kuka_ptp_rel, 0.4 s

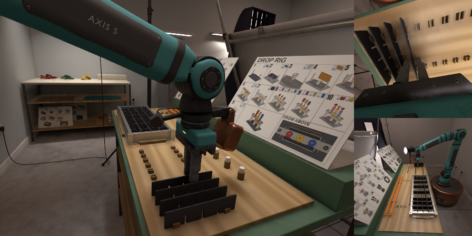R joints 6 -7 119 0 68 4, 559 -49 52, 0 0 -100, 18 98 0, 20. Camera 314 -360 299, 52 81 -27, 85 -53 5

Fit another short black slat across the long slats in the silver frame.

PTP_REL {A1 -0.03, A2 0.11, A3 0.33, A4 0.00, A5 -0.44, A6 0.03}
